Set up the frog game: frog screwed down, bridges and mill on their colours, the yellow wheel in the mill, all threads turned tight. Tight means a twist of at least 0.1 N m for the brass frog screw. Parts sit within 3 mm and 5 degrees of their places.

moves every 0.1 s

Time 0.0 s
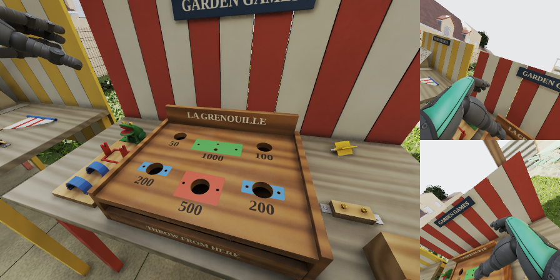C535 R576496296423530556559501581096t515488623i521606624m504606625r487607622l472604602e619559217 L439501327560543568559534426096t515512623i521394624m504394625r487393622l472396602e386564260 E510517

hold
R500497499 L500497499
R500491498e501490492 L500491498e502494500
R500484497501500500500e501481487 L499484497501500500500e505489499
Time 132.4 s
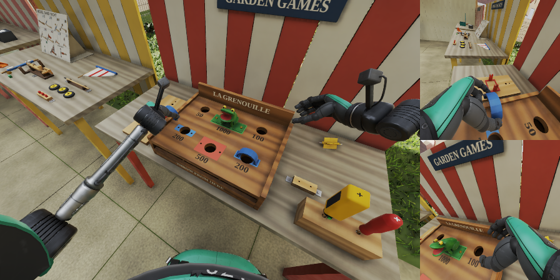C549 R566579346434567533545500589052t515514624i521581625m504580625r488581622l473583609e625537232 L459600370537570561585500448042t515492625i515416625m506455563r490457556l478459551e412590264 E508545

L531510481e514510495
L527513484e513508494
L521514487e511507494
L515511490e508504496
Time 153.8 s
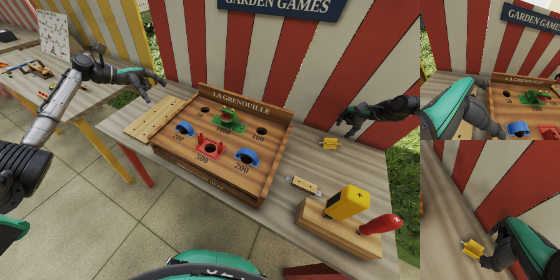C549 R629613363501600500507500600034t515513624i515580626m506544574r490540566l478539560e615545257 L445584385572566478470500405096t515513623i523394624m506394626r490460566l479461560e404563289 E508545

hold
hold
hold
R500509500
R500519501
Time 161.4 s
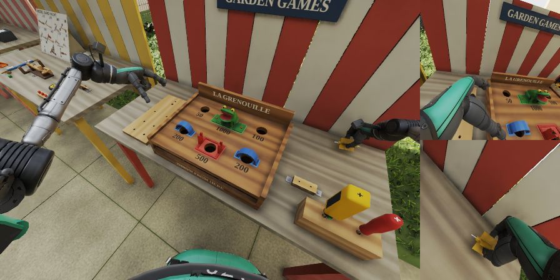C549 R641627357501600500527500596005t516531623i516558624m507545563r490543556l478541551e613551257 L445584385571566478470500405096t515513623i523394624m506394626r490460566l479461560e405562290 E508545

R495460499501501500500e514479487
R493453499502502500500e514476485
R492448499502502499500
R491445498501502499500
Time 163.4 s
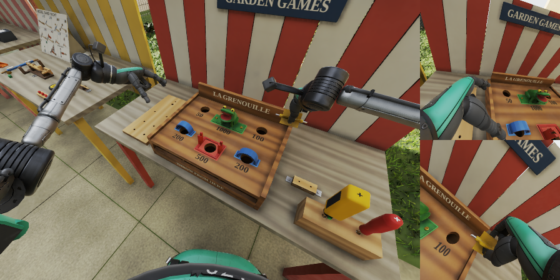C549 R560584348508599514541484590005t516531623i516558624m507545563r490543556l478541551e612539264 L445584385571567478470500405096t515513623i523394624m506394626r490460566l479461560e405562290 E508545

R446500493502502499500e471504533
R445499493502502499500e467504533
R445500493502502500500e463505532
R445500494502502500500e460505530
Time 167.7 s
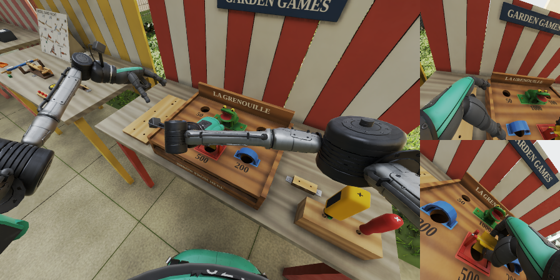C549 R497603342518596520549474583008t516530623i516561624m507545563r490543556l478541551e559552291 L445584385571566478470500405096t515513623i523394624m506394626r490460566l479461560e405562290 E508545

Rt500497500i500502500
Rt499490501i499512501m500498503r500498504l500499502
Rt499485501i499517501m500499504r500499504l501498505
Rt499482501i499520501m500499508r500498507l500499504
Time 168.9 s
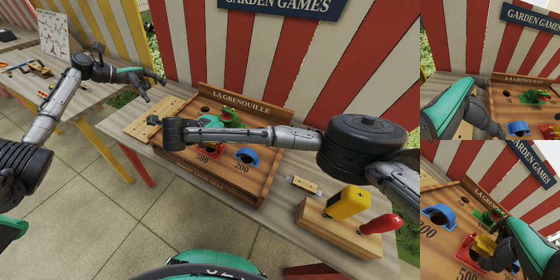C549 R497599341518596520549474583039t515509624i515584625m507543574r490541566l478540559e559551291 L445584385571566478470500405096t515513623i523394624m506394626r490460566l479461560e405562290 E508545

R498472493e500485504
R505471492500500501500
R518475491501501503500l500499501
R531479490502501505500
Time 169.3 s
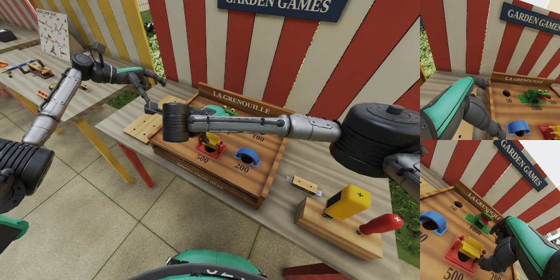C549 R501588337515597521551474582039t515509624i515584625m507543574r490541566l479539559e564546292 L445584385571566478470500405096t515513623i523394624m506394626r490460566l479461560e405562290 E508545

R541484488502501506500
R547486487502501506500e553496484
R548487487502501506500e555495479
R547488487503501507500e553494474
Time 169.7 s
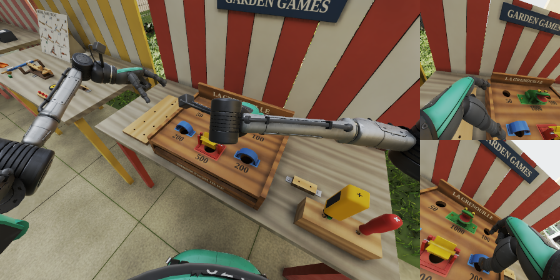C549 R521582332506597525554476581039t515509624i515584625m507543574r490541566l479539560e585545285 L445584385571566478470500405096t515513623i523394624m506394626r490460566l479461560e405562290 E508545

R547488488503501507500
R546487488502501506500
R544488488502501506500
R536491490502501505500
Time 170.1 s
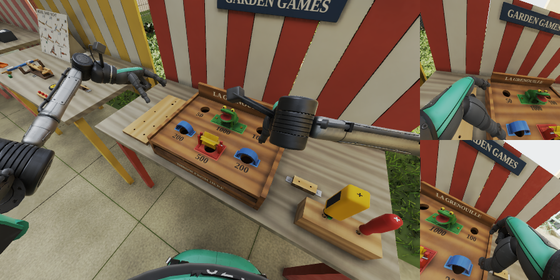C549 R539577327496596529557478579039t515509624i515584625m507543574r490541566l479539560e606543270 L445584385571566478470500405096t515513623i523394624m506394626r490460566l479461560e405562290 E508545

R526494493501501503500
R515496497500500502500
hold
hold
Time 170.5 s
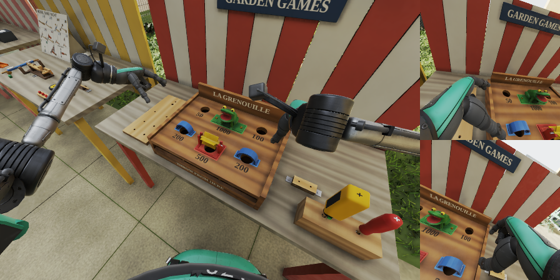C549 R545575326494595529558480579039t515509624i515584625m507543574r490541566l479539560e613541261 L445584385571566478470500405096t515513623i523394624m506394626r490460566l479461560e405562290 E508545

hold
hold
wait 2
R501500499
hold
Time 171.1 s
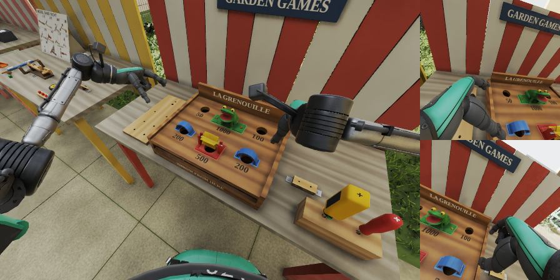C549 R545575326494596529558480579039t515509624i515584625m507543574r490541566l479539560e613542261 L445584385571566478470500405096t515513623i523394624m506394626r490460566l479461560e405562290 E508545

R500500500
Re500496501
hold
hold
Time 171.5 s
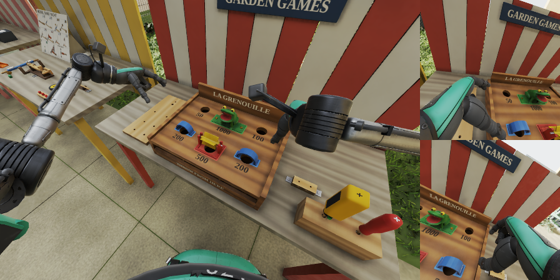C549 R545575326494596529558480579039t515509624i515584625m507543574r490541566l479539560e613541261 L445584385571566478470500405096t515513623i523394624m506394626r490460566l479461560e405562290 E508545

hold
hold
hold
hold
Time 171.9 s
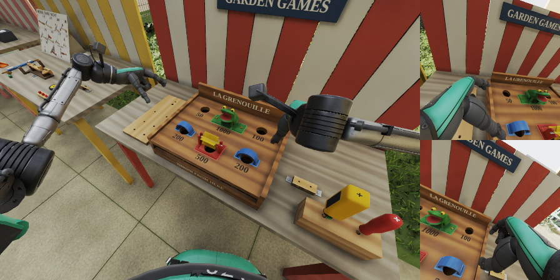C549 R545575326494596529558480579039t515509624i515584625m507543574r490541566l479539560e613541261 L445584385571566478470500405096t515513623i523394624m506394626r490460566l479461560e405562290 E508545

hold
hold
hold
hold
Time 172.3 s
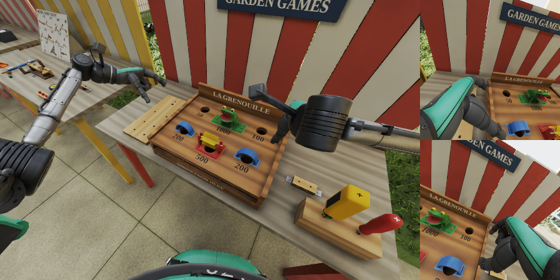C549 R545575326494596529558480579039t515509624i515584625m507543574r490541566l479539560e613541261 L445584385571566478470500405096t515513623i523394624m506394626r490460566l479461560e405562290 E508545

done
